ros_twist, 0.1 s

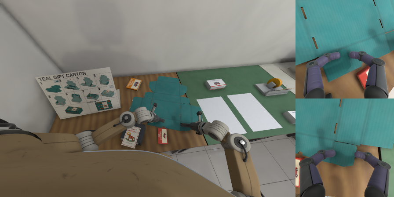R 375 -183 16, 38 27 -88, 22 -95 -20, 45, tips 0 -31 130, 0 31 129. L 374 19 14, 40 -32 -86, -25 -94 23, 21, tips 0 19 130, 0 -19 131. Base. Head 14 55. Camera 83 15 658, 56 14 -82, 24 -97 0

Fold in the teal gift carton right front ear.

right_twist: {linear: {x: 0.003, y: 0.003, z: 0.002}, angular: {x: 0.00, y: 0.00, z: 0.00}}
right_gripper: {position: 0.030}
right_thumb: {thumb_x: 0.000, thumb_y: 0.000, thumb_z: 0.000}
right_index: {index_x: 0.000, index_y: 0.000, index_z: 0.000}
left_twist: {linear: {x: 0.000, y: 0.000, z: 0.000}, angular: {x: 0.00, y: 0.00, z: 0.00}}
left_gripper: {position: 0.029}
left_thumb: {thumb_x: 0.000, thumb_y: 0.000, thumb_z: 0.000}
left_index: {index_x: 0.000, index_y: 0.000, index_z: 0.000}
cmd_vel: {linear: {x: 0.000, y: 0.000}, angular: {z: 0.00}}
head: {pan: 0.00, tilt: 0.00}
